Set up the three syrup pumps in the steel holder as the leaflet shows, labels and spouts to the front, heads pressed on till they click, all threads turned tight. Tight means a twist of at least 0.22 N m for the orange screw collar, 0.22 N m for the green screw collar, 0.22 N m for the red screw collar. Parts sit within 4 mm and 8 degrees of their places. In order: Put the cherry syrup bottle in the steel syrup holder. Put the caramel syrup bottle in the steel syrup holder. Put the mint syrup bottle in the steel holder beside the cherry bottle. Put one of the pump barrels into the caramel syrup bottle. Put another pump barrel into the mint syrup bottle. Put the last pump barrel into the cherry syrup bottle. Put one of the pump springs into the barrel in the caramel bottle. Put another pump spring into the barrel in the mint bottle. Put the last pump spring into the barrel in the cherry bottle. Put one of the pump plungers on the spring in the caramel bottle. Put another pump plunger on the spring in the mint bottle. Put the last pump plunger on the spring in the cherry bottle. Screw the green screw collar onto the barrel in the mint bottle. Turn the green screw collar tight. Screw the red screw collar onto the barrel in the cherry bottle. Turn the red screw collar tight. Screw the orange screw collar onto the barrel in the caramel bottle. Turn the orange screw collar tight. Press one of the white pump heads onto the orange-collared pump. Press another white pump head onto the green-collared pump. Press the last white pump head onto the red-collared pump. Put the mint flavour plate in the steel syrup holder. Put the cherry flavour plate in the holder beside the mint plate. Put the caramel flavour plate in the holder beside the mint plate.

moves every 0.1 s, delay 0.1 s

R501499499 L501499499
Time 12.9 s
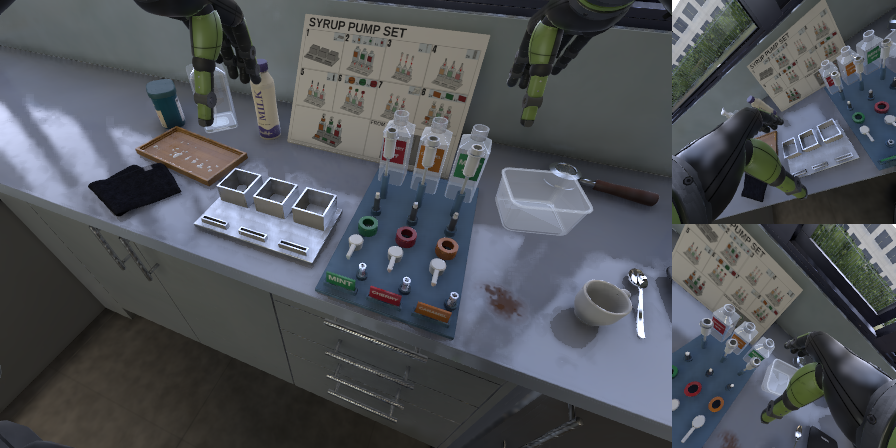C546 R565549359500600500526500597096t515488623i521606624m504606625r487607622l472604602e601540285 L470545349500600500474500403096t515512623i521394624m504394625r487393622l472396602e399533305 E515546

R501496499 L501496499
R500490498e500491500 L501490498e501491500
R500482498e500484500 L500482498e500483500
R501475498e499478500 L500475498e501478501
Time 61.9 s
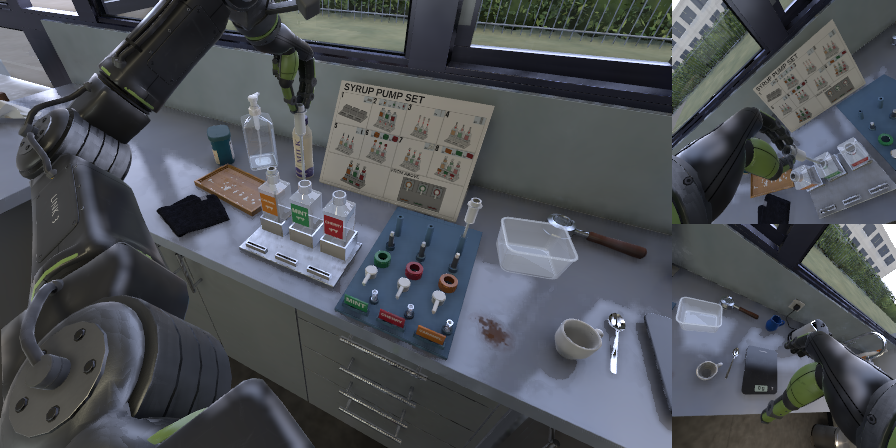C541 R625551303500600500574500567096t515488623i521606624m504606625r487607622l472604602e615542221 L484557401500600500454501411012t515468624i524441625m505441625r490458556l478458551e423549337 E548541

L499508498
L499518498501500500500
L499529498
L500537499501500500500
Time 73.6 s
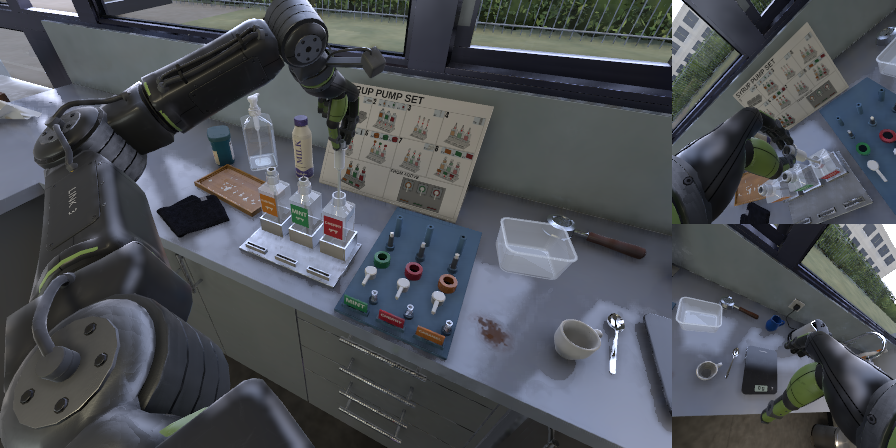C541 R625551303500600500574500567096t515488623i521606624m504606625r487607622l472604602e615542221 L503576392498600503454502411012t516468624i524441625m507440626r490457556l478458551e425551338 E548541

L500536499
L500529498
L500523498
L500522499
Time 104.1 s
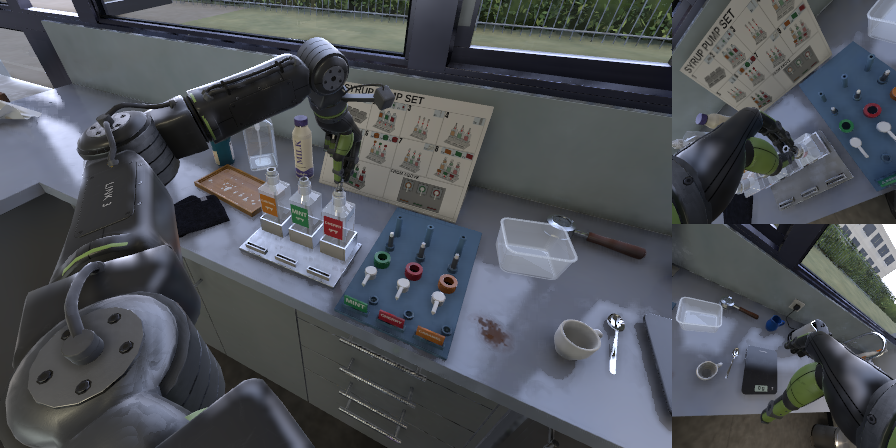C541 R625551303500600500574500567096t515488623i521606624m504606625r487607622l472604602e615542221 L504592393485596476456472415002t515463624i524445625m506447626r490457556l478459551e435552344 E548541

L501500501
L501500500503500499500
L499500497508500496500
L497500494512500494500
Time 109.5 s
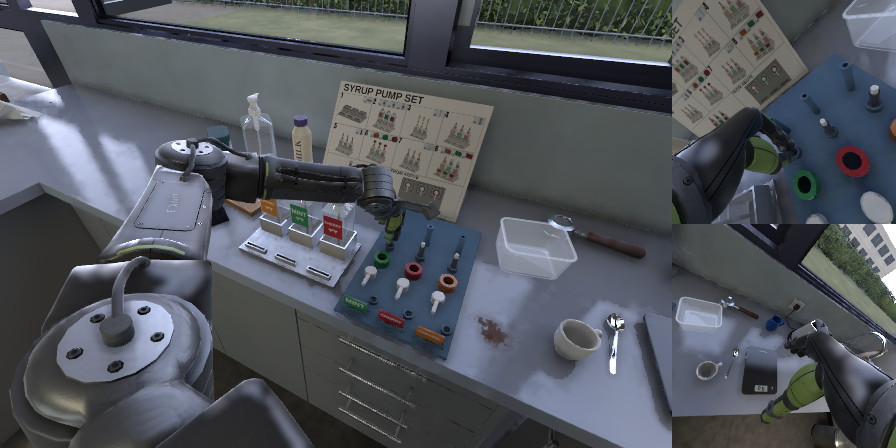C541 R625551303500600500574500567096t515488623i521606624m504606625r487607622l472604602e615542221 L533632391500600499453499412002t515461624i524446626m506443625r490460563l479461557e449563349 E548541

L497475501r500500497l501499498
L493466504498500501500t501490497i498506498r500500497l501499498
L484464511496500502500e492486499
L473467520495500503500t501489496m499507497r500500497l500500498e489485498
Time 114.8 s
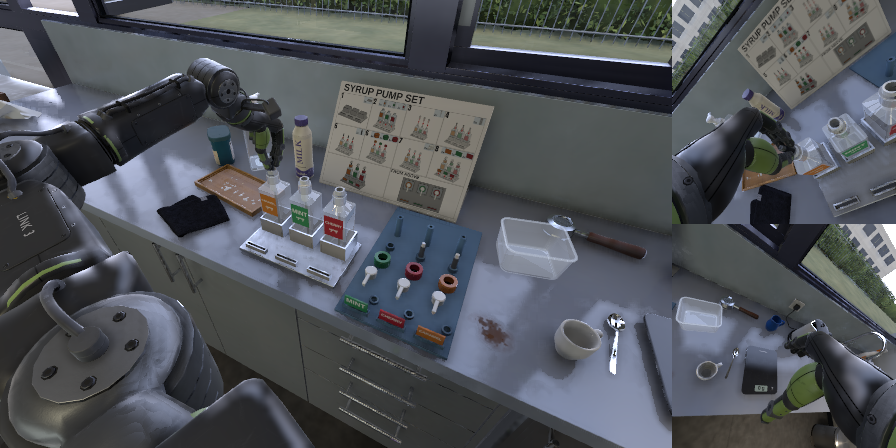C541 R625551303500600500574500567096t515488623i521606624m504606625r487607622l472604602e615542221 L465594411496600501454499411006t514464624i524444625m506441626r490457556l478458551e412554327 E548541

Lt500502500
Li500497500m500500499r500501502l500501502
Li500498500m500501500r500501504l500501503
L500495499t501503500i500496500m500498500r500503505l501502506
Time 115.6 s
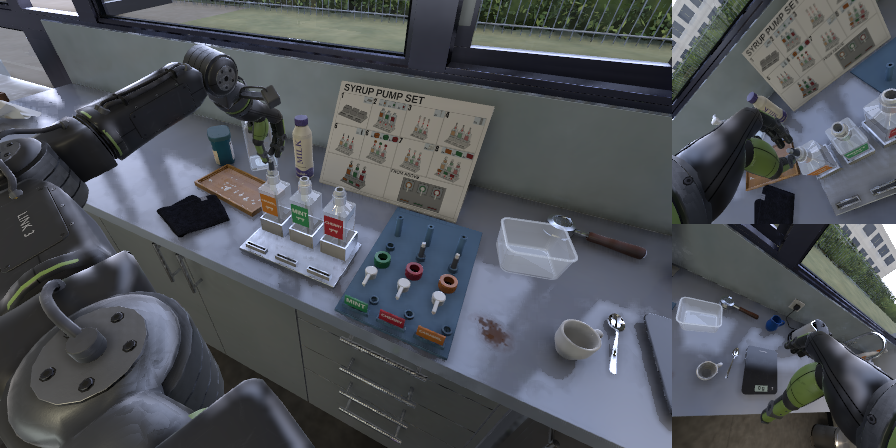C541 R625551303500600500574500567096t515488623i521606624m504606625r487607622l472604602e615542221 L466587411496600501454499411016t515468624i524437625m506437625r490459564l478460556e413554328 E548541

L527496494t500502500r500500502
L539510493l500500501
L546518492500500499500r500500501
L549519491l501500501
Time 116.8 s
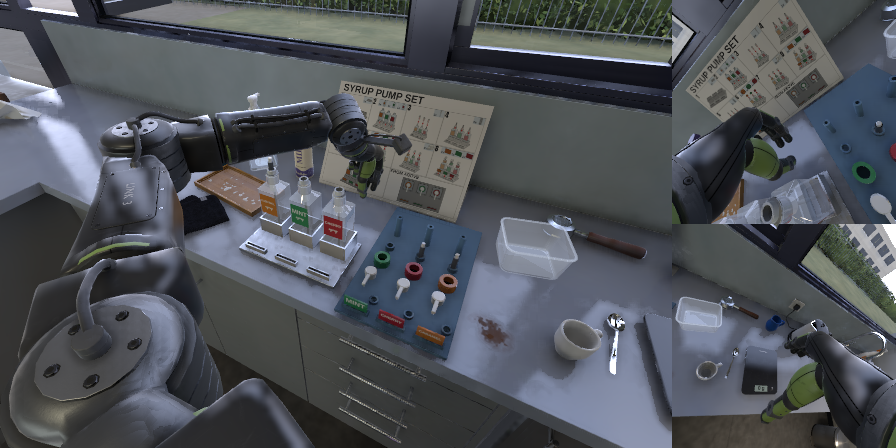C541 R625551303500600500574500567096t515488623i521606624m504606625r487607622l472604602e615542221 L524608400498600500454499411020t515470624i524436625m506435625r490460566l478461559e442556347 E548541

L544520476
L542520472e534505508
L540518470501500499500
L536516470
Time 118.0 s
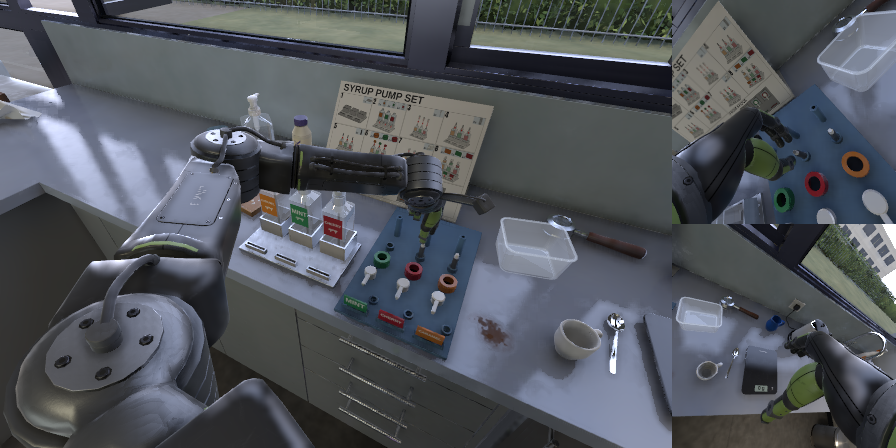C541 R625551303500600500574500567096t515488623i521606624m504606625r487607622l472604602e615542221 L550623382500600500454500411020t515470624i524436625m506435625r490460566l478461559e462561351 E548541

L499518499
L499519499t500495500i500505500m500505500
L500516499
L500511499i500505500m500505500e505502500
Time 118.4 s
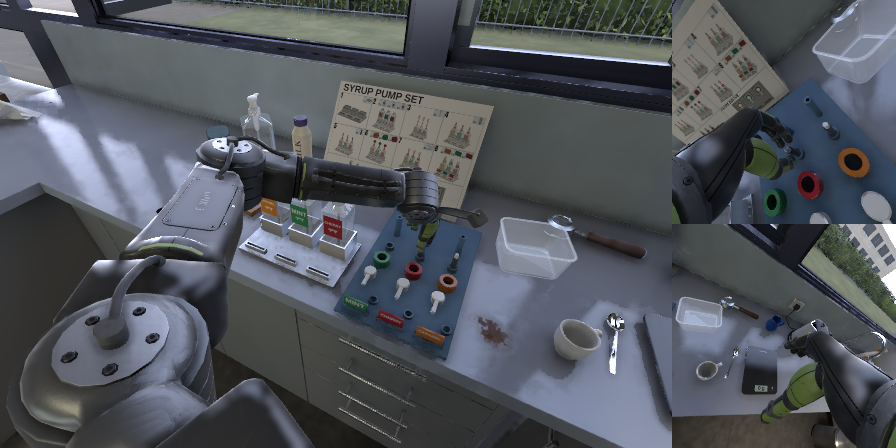C541 R625551303500600500574500567096t515488623i521606624m504606625r487607622l472604602e615542221 L550631382500600500454500411013t515467624i524439625m506439626r490460566l478461559e463565351 E548541

Lt500496500i500505500m500505500
L500499498t500496500i500505500m500505500
Lt500496500i500505500m500506500
Lt500501500i500506500m500501500
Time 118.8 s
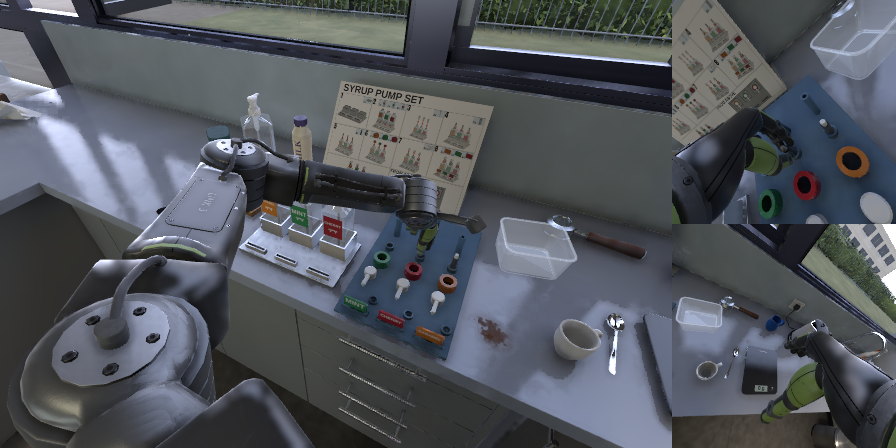C541 R625551303500600500574500567096t515488623i521606624m504606625r487607622l472604602e615542221 L550632382500600500454500411005t515464625i524444626m506444626r490460566l478461559e463564351 E548541

Lt500496498i499502499m500502498
Lt501489496i498503498m500505497r500500498l501500498
L500498499t501486496i498503498r500500497
L500490499l501499497
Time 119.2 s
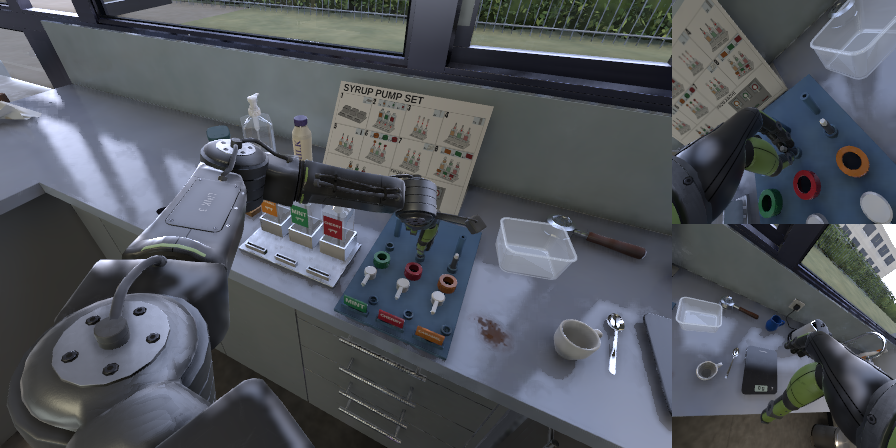C541 R625551303500600500574500567096t515488623i521606624m504606625r487607622l472604602e615542221 L550633382500600500454500411003t515463624i523445625m506444625r490460564l479461558e463564351 E548541

L499481499t501490497i499505498m500506497r500500497
L495471501499500501500i499506498r500500497l501500498
L490464505497500502500l500500498
L479465513496500502500t500490497r500500497l500500498
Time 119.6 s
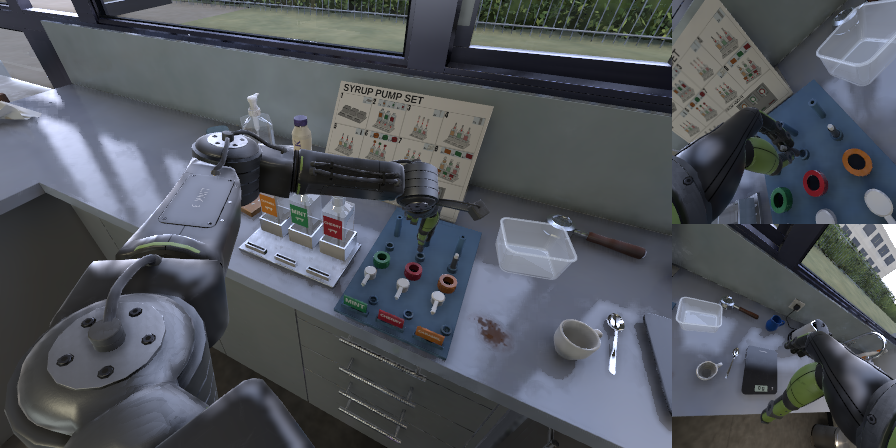C541 R625551303500600500574500567096t515488623i521606624m504606625r487607622l472604602e615542221 L548622383498600498454497411003t516463624i524445625m506444625r490460561l479460555e461560351 E548541

L468469521495500502500
L462473524495500503500r500499497l500499498
L460475525495500503500
L460475525495500502500e481490497
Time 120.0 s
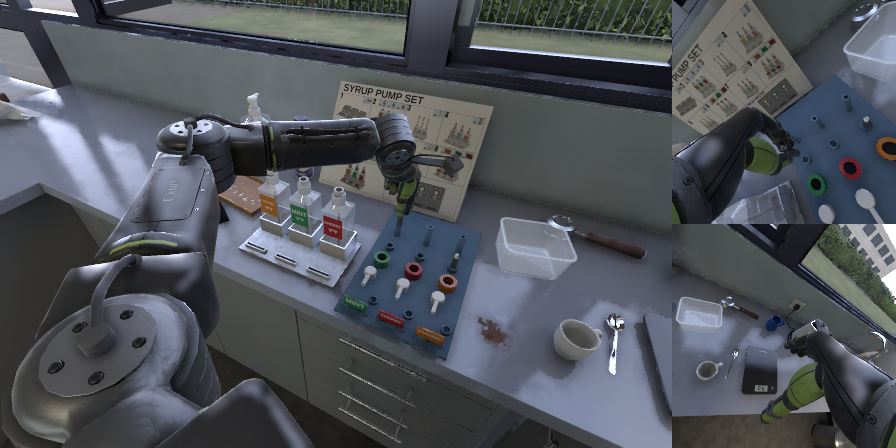C541 R625551303500600500574500567096t515488623i521606624m504606625r487607622l472604602e615542221 L533610393495599491454489412003t516463624i524445625m506444625r490459558l478459553e451556349 E548541

L460475524495500502500i499505498r500499498l500499498e484491495
L459476520495500503500t500489496e485493495
L456476516495500503500r500499499e485492495
L454475512496500503500r499499499e482495494
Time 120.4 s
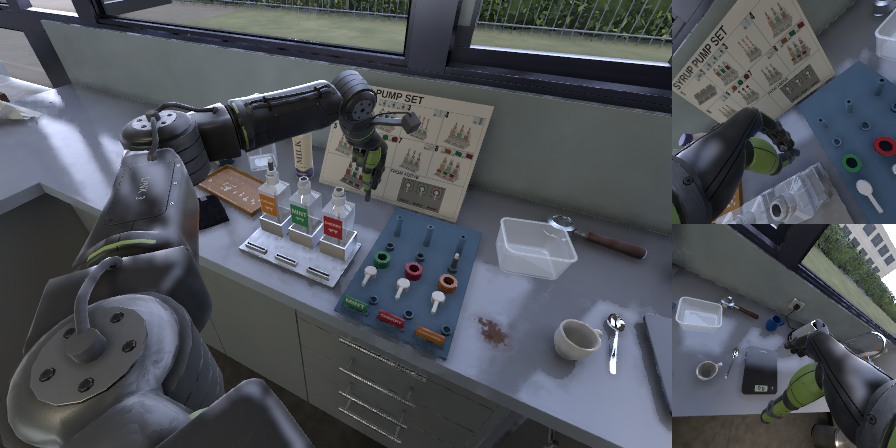C541 R625551303500600500574500567096t515488623i521606624m504606625r487607622l472604602e615542221 L514600403491598483454481413003t515462624i524445625m506444625r490458556l478458551e443552347 E548541

L453475508496500503500e484495494
L454477502495500503500r500499499
L457478498495500503500r500499500
L466483496497500502500t501488496m499507497
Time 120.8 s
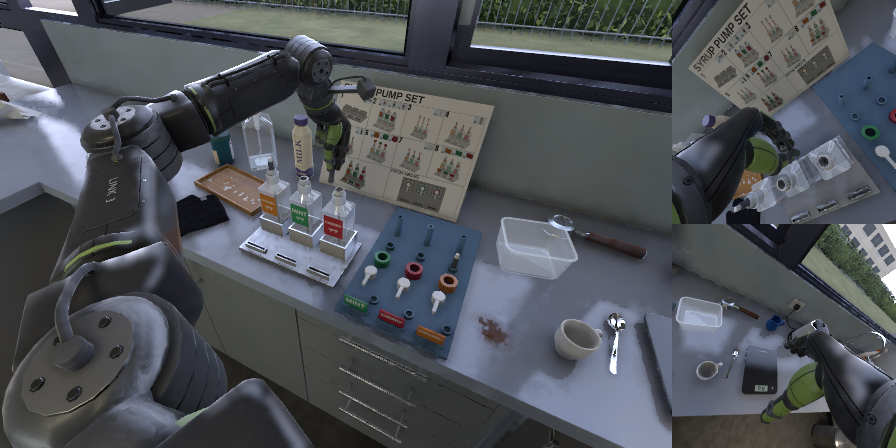C541 R625551303500600500574500567096t515488623i521606624m504606625r487607622l472604602e615542221 L495590405487596477455473415003t515462624i524445625m506444625r490457556l478458551e435550344 E548541

L477488495498500501500i498506498
L489494496t501487496
L497497498499500501500t500489497i499505498m500506498
Lt500490497m500505498
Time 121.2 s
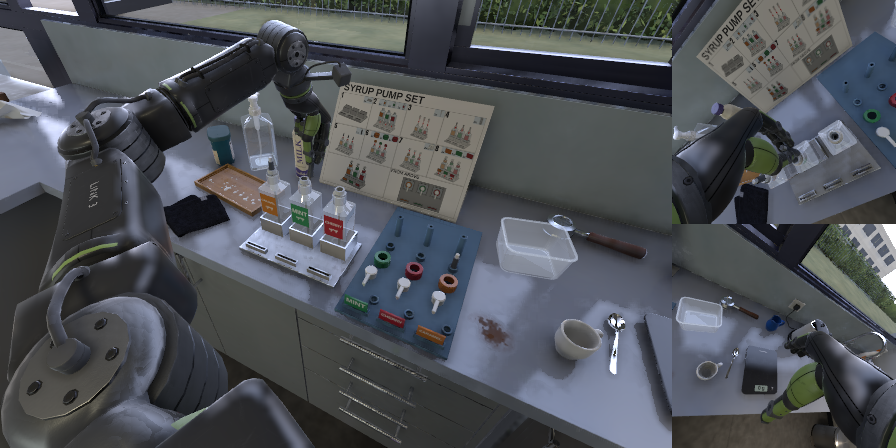C541 R625551303500600500574500567096t515488623i521606624m504606625r487607622l472604602e615542221 L489587404486596475456471415003t515462624i524445626m506444626r490457556l478458551e432550342 E548541

hold
Lm500506497
L497499498
L495499498500500501500
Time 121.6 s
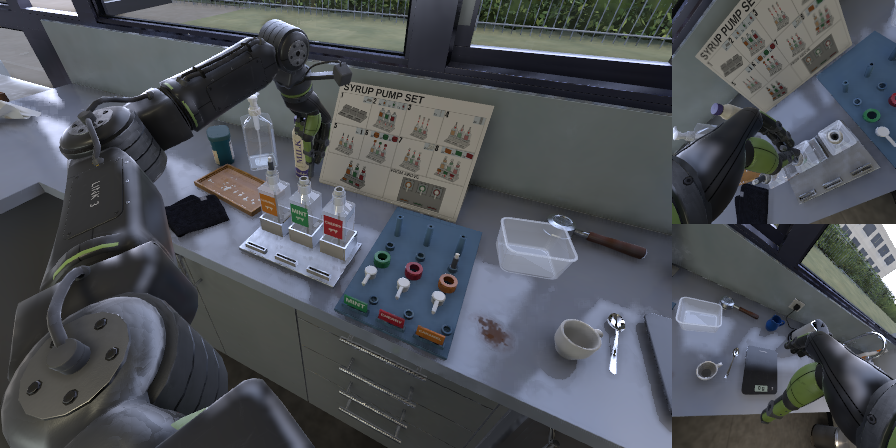C541 R625551303500600500574500567096t515488623i521606624m504606625r487607622l472604602e615542221 L488587404486596474456471415002t515462624i524445625m506444626r490457556l478458551e432550342 E548541

L494499498500500502500
L495500499
L495500499500501501500
L495501498500501501500
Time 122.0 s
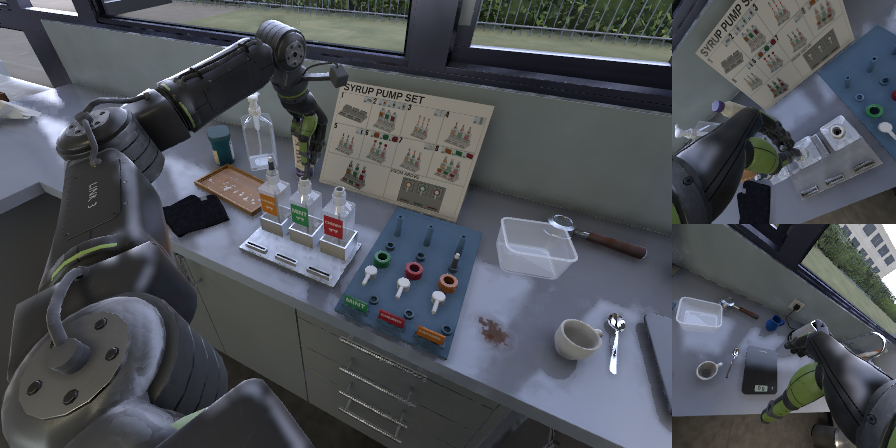C541 R625551303500600500574500567096t515488623i521606624m504606625r487607622l472604602e615542221 L486588404484595474456470416003t515462624i524445625m506444626r490457556l478458551e431551342 E548541

L497502498
L500502499
L502500501
L501499500503500499500
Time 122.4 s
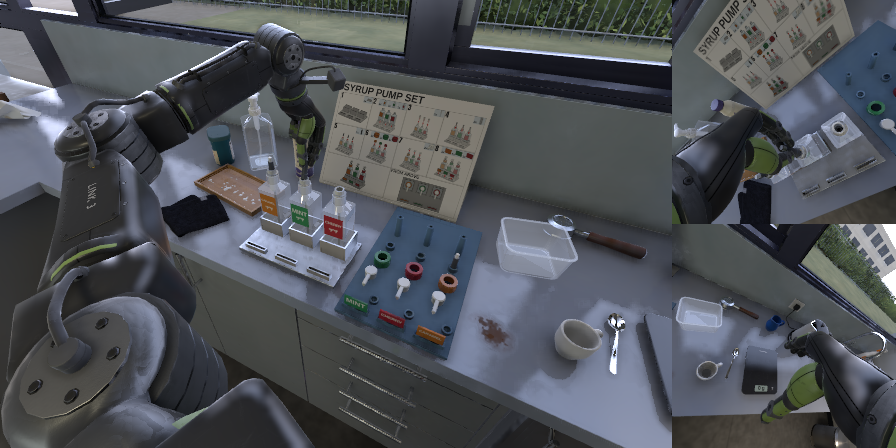C541 R625551303500600500574500567096t515488623i521606624m504606625r487607622l472604602e615542221 L485589404483595474456469416003t515462624i524445625m506444626r490457556l478458551e431551342 E548541

L499500497508500497500
L497500494511500495500
L496500492512500494500
L496500492511500494500
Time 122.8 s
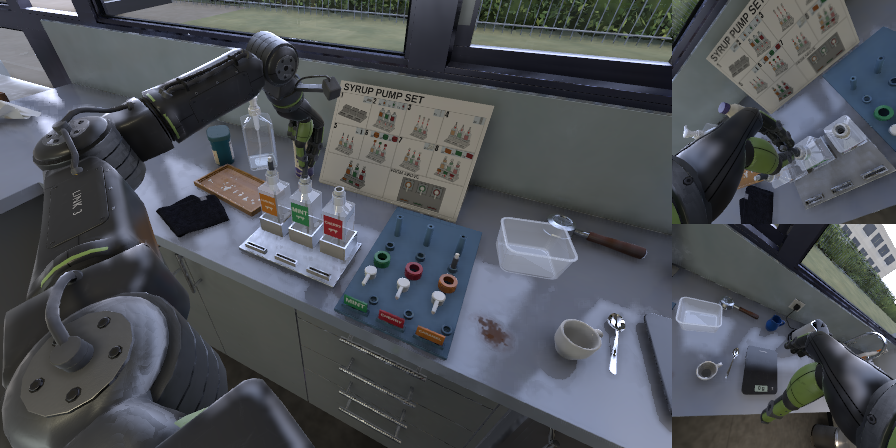C541 R625551303500600500574500567096t515488623i521606624m504606625r487607622l472604602e615542221 L485590403489599488454484413003t515462624i524445625m506444626r490457556l478458551e423553337 E548541

L497502493509500494500
L498503493508500495500
L499503495505500497500
L499503497503500498500
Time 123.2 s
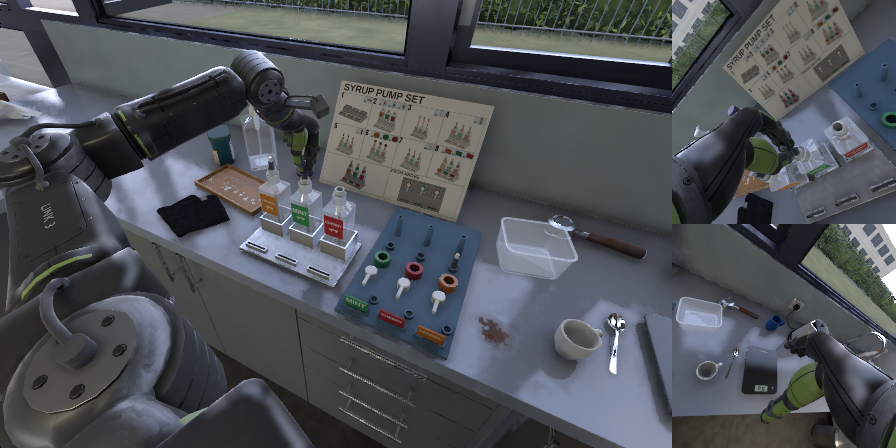C541 R625551303500600500574500567096t515488623i521606624m504606625r487607622l472604602e615542221 L484591402496600499454497411003t515462624i524445625m506444626r490457556l478458551e416554332 E548541

L499504498
L499504498
L500503498
L500503498
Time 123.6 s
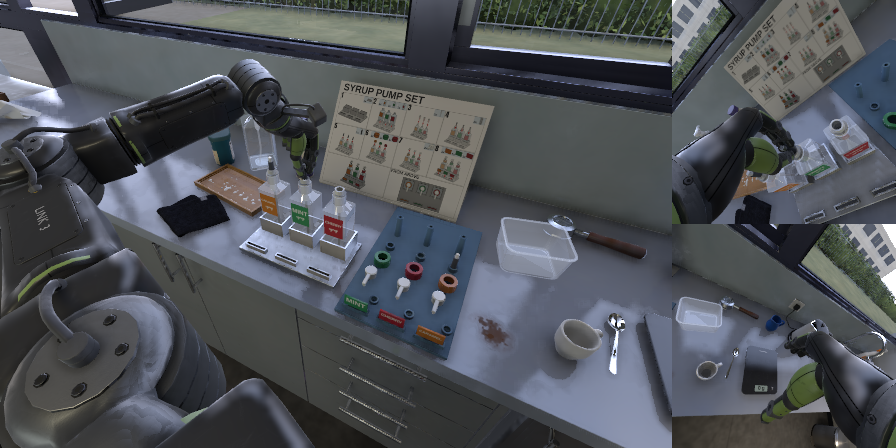C541 R625551303500600500574500567096t515488623i521606624m504606625r487607622l472604602e615542221 L484593402497600500453499411003t515462624i524445625m506444626r490457556l478458551e415554331 E548541

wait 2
Lt501492497i499504499m500505498
Lt500497499i500501499m500502499
Lt500501500i500499500m500499500
Lt500503500i500497500m500497500
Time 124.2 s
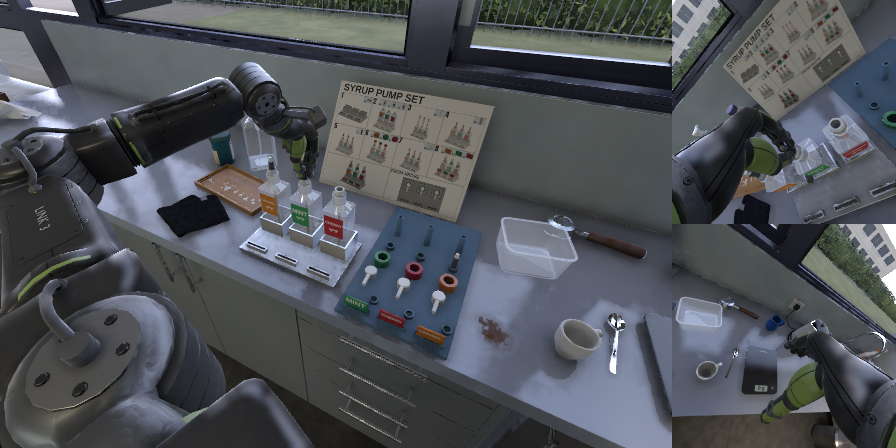C541 R625551303500600500574500567096t515488623i521606624m504606625r487607622l472604602e615542221 L484594402497600500453499411004t515463624i525445625m506443626r490457556l478458551e415554331 E548541

Lt500503500i500496500m500496500
hold
Lr500501501l500501501
Li499499500r500500503
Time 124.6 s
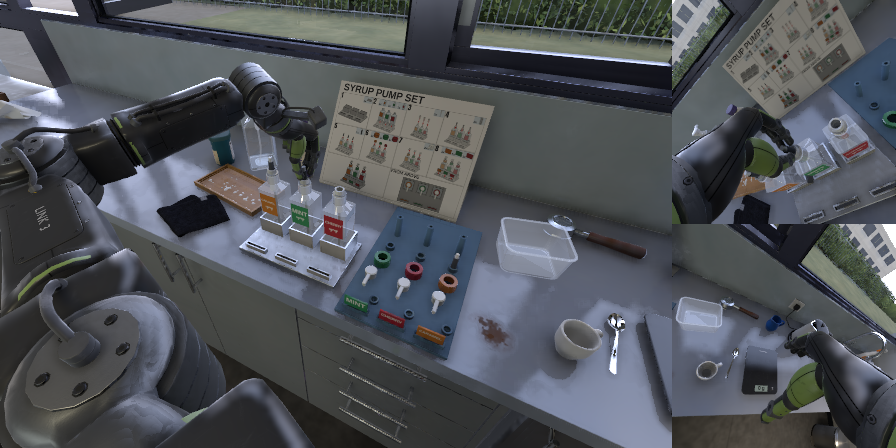C541 R625551303500600500574500567096t515488623i521606624m504606625r487607622l472604602e615542221 L484594401497600500453499411011t515466624i525441625m506440626r490457556l478458551e415554331 E548541

L500497498t500503500i499496500m500498500r500501504l501502505
L500488498r500503504l501501504
L501478498r500502506l501502504
L505474497l501501503
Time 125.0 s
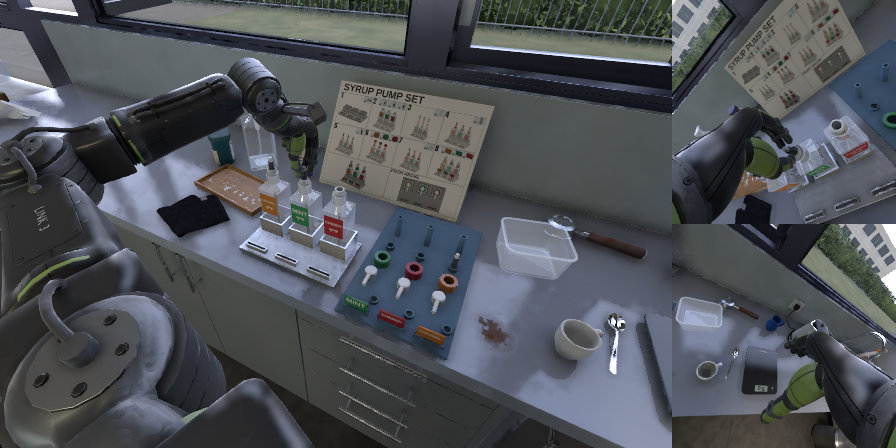C541 R625551303500600500574500567096t515488623i521606624m504606625r487607622l472604602e615542221 L484590401497600500454499411016t515469624i524437625m506438626r490460562l479461556e416554331 E548541

L511478495t500502500i500498500m500498499
L523491491r500500502l500500502
L534506487m500498500
L542516484l500500501
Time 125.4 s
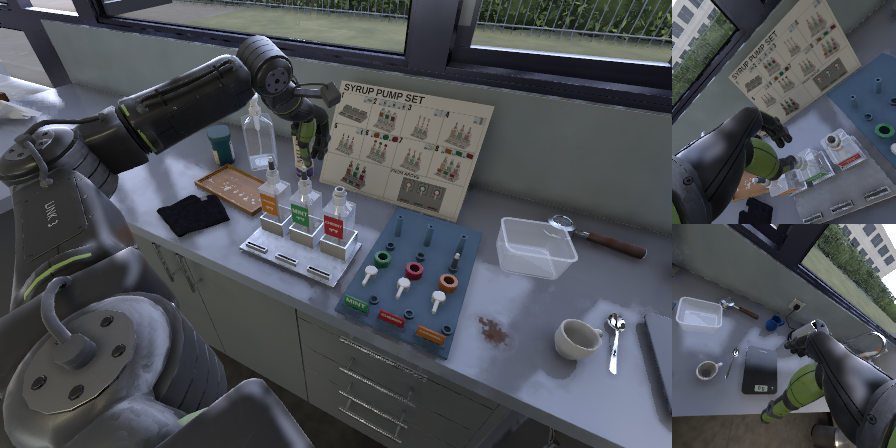C541 R625551303500600500574500567096t515488623i521606624m504606625r487607622l472604602e615542221 L494586398497600500453499411020t515470624i524435625m506436625r490460565l479461559e420553335 E548541

L546518483r500500501l500500501
L547518483500500499500
L547518482e529498516
L547518482e532497515
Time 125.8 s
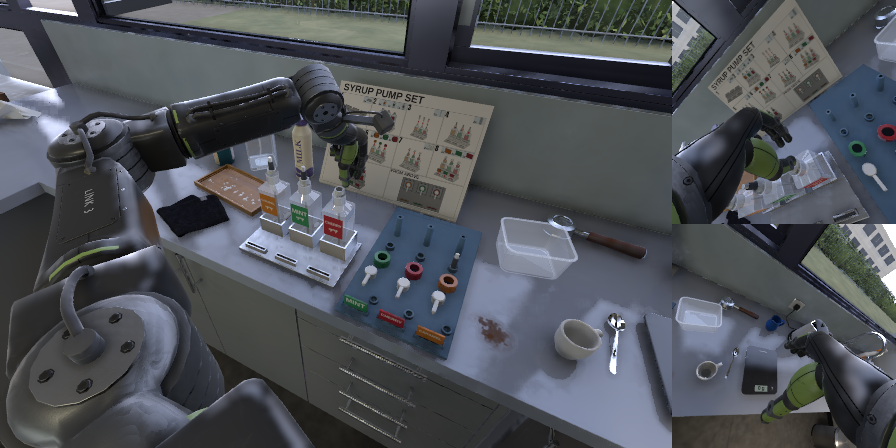C541 R625552303500600500574500567096t515488623i521606624m504606625r487607622l472604602e615542221 L513595392498600500454499411020t515471624i524435625m506435625r490460566l478461559e431553342 E548541

L548518482
L548519482
L547518483500500499500
L546518483
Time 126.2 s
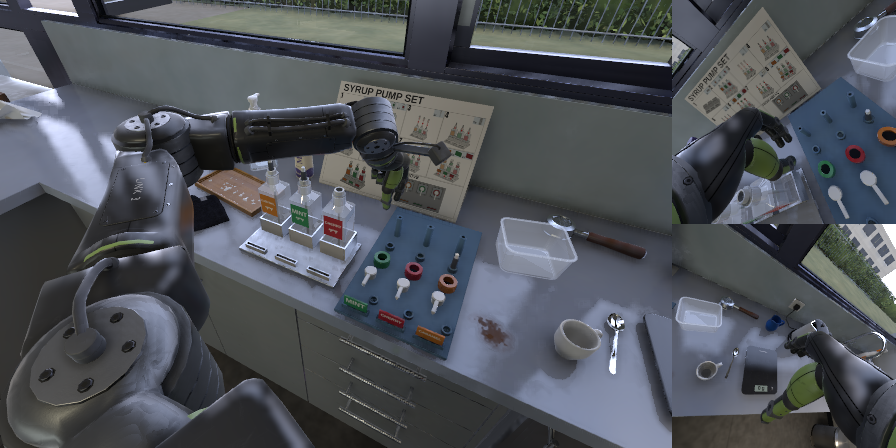C541 R625551303500600500574500567096t515488623i521606624m504606625r487607622l472604602e615542221 L534604385498600500453499412020t515471624i524435625m506435625r490460566l478461559e447554348 E548541

L546518483
L547518482501500499500e544506506
L547518482e545507503
L544518483e545508501
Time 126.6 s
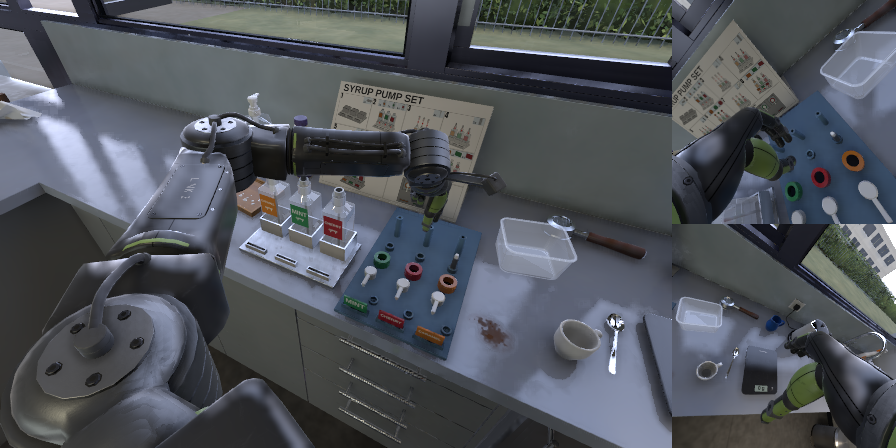C541 R625552303500600500574500567096t515488623i521606624m504606625r487607622l472604602e615542221 L554613378499600500453499412020t515471624i524435625m506435625r490460566l478461559e466557351 E548541

L539519485e541509498
L526519490500500499500
L513515495
L503512497
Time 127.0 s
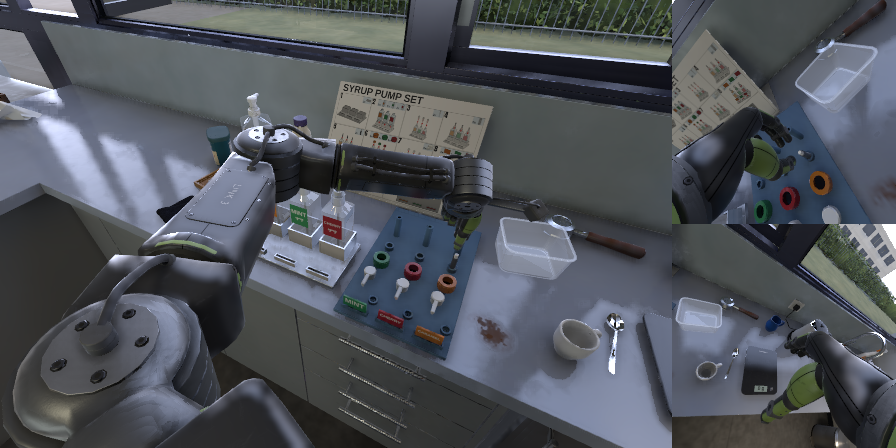C541 R625552303500600500574500567096t515488623i521606624m504606625r487607622l472604602e614542221 L566621374499600499453499411020t515471624i524435625m506435625r490460566l478461559e477561351 E548541

hold
hold
L499499499
hold
hold
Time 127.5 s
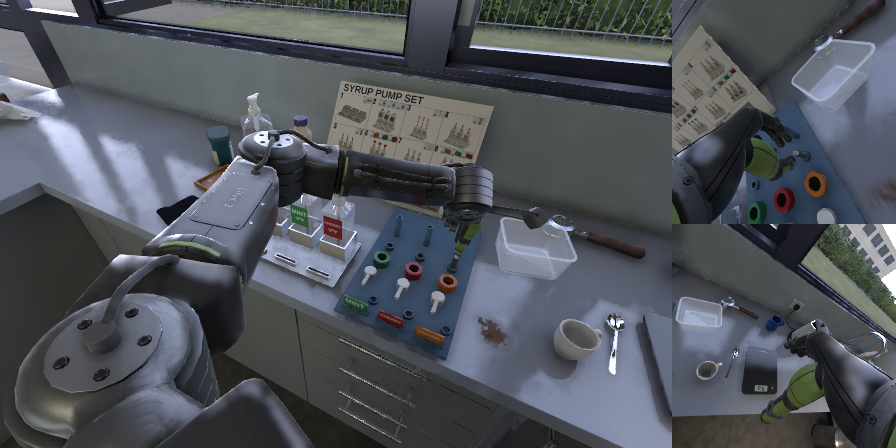C541 R625551303500600500574500567096t515488623i521606624m504606625r487607622l472604602e615542221 L567622374500600500453500412020t515471624i524435625m506435625r490460566l478461559e478561351 E548541

hold
L499499500
hold
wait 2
L500505498
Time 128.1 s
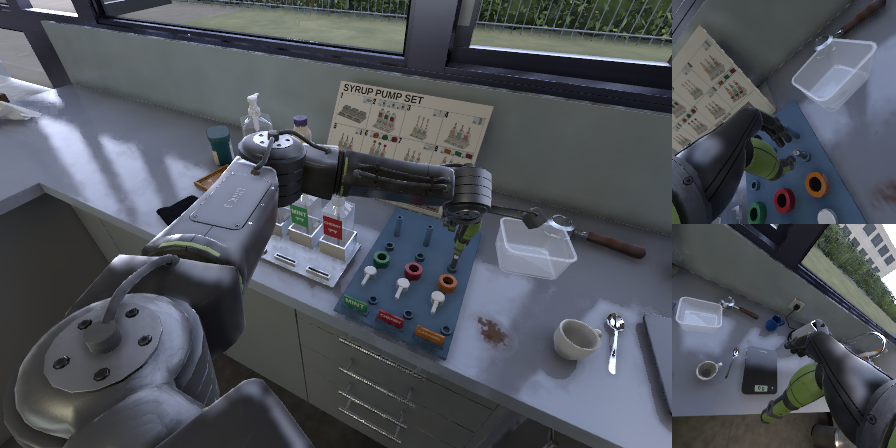C541 R625551303500600500574500567096t515488623i521606624m504606625r487607622l472604602e615542221 L566622374500600500453500412020t515471624i524435625m506435625r490460566l478461559e478561351 E548541

L500512498
L500518499
L499519499t500495500i500504500m500505500
L499516499
